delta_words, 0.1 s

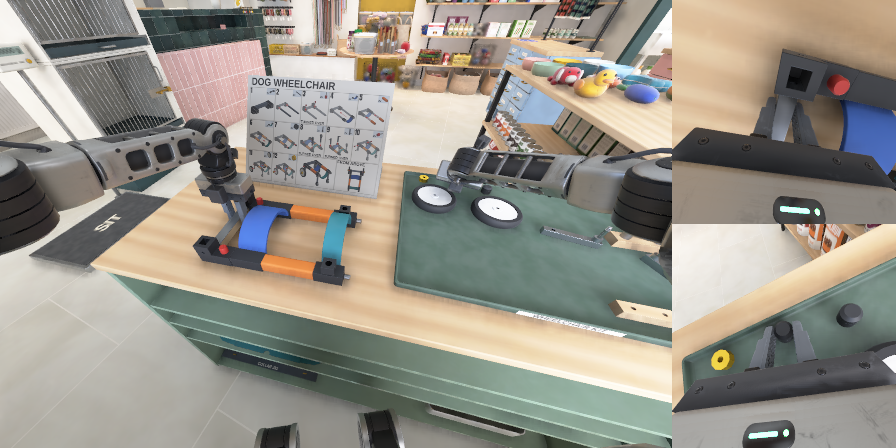R 367 386 598, 38 64 67, 87 0 -49, 25. L -251 393 443, 0 100 0, 98 0 -21, 23. Base. Head -7 43. Camera 409, 0 69 73, 100 0 0

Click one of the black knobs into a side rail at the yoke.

R up 10 close 25 L right 0 tipaway 0 close 23 B500500500
